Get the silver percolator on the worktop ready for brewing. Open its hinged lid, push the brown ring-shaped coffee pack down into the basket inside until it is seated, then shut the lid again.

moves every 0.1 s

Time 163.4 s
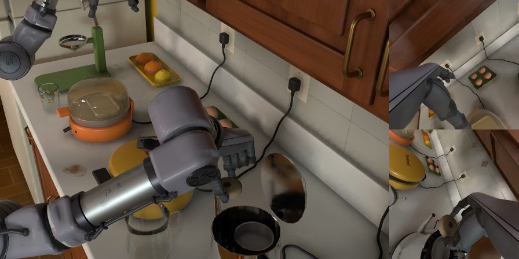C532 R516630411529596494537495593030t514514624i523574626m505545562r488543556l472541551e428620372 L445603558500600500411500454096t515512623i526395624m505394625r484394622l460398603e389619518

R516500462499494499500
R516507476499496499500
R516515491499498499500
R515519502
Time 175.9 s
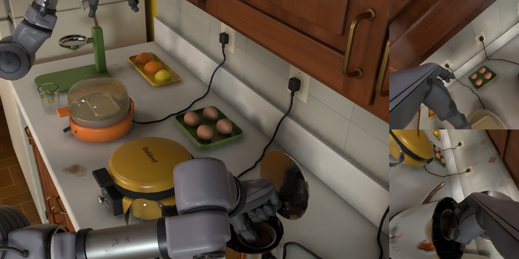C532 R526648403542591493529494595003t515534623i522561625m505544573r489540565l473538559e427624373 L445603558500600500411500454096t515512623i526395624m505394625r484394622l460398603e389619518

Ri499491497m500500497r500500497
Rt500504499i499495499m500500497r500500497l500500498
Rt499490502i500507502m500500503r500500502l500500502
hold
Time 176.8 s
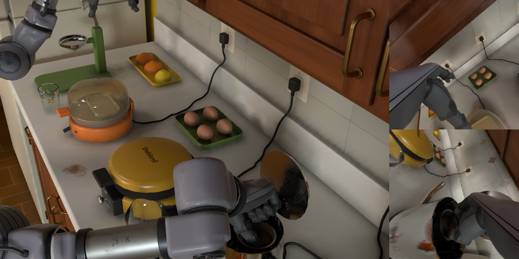C532 R526648402542591493529494595008t514530624i522563625m505544574r489540566l473538559e427624373 L445603558500600500411500454096t515512623i526395624m505394625r484394622l460398603e389619518

hold
hold
hold
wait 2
Rt501500500
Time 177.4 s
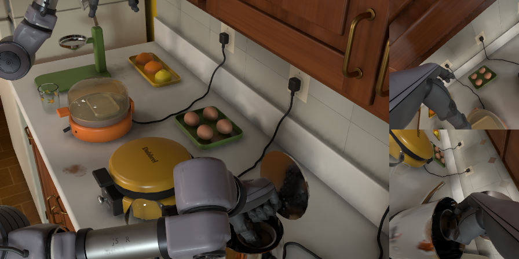C532 R526648402542591493529493595009t515529625i522563626m505544574r489540566l473538559e427624373 L445603558500600500411500454096t515512623i526395624m505394625r484394622l460398603e389619518

hold
hold
Rt500501499
Ri500500499
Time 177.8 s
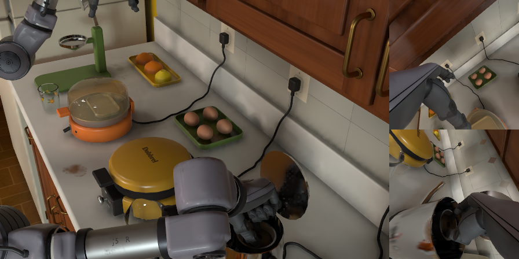C532 R526648402542591493529494595009t515530624i522563626m505544574r489540566l473538559e427624373 L445603558500600500411500454096t515512623i526395624m505394625r484394622l460398603e389619518

Ri500500499
hold
Ri500499500
Ri500499501
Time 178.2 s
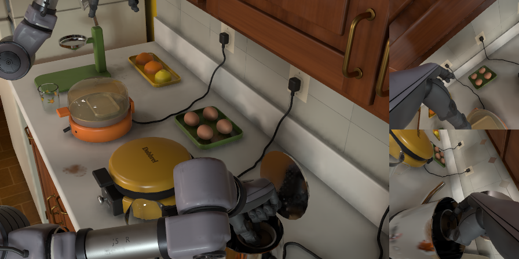C532 R526648403542591493529494595008t515530624i522563625m505544574r489540566l473538559e427624373 L445603558500600500411500454096t515512623i526395624m505394625r484394622l460398603e389619518

hold
Rt500500501
hold
hold
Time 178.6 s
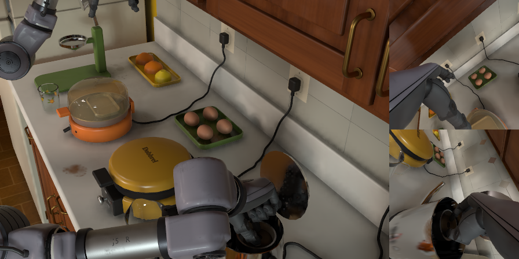C532 R526648403542591494529493595008t515531625i522563626m505544574r489540566l473538559e427624373 L445603558500600500411500454096t515512623i526395624m505394625r484394622l460398603e389619518

hold
hold
Rt500499500
hold
hold
Ri500500499
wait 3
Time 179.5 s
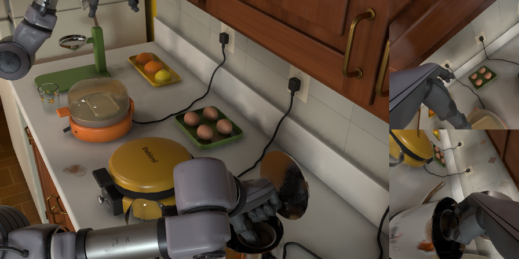C532 R526648403542591493529493595008t515530625i522563625m505544574r489540566l473538559e427624373 L445603558500600500411500454096t515512623i526395624m505394625r484394622l460398603e389619518

hold
hold
hold
Ri500500501
hold
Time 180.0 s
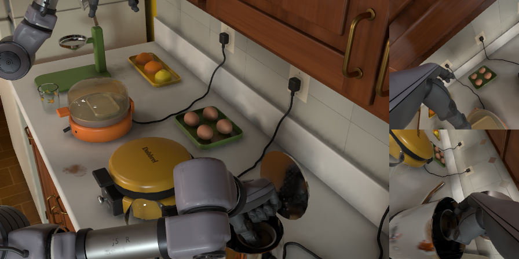C532 R526648403542591493529493595008t515530625i522563625m505544574r489540566l473538559e427624373 L445603558500600500411500454096t515512623i526395624m505394625r484394622l460398603e389619518

hold
hold
hold
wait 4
Rt500500499
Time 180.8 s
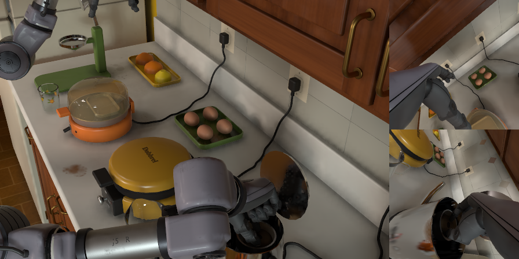C532 R526648403542591494529493595008t515530625i522562626m505544574r489540566l473538559e427624373 L445603558500600500411500454096t515512623i526395624m505394625r484394622l460398603e389619518

hold
hold
hold
Rt500500501
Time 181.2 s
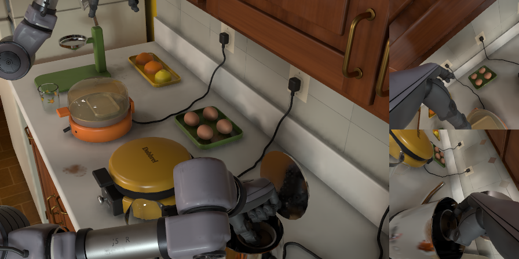C532 R526648403542591494529493595008t515530624i522563626m505544574r489540566l473538559e427624373 L445603558500600500411500454096t515512623i526395624m505394625r484394622l460398603e389619518

hold
Ri500500499
hold
hold
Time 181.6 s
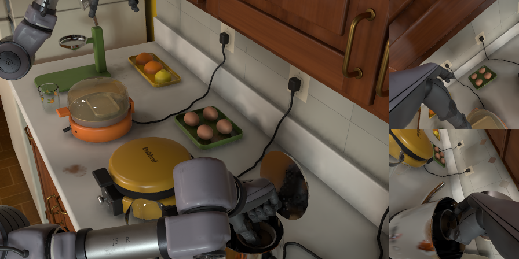C532 R526648403542591493529493595008t515530625i522563625m505544574r489540566l473538559e427624373 L445603558500600500411500454096t515512623i526395624m505394625r484394622l460398603e389619518

hold
hold
hold
R500495500t500495500i500504501
R500487501500499499500t500491500i501509501
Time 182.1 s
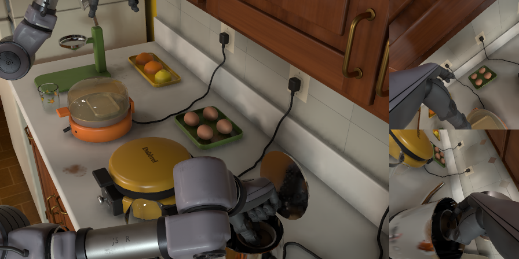C532 R526647403542591493529494595011t515528625i522565625m505544574r489540566l473538559e427624373 L445603558500600500411500454096t515512623i526395624m505394625r484394622l460398603e389619518

R500475502500497498500t500488499i501511500
R500468504500496496500t500489500i501511500
R500460509500494494500t500491500i501508500
R499457513500492492500t500495500
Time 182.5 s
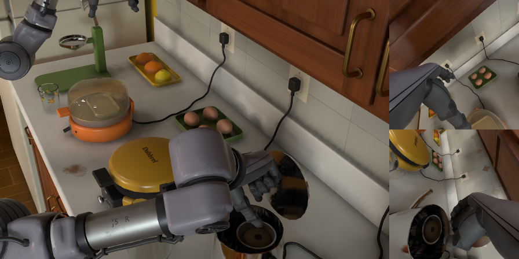C532 R526635404547588496523492597028t515517624i523576626m505544574r489540566l473538559e429620372 L445603558500600500411500454096t515512623i526395624m505394625r484394622l460398603e389619518

R499455517500491490500
R499455518500490490500
R500457520500490490500
R503459521500490490500
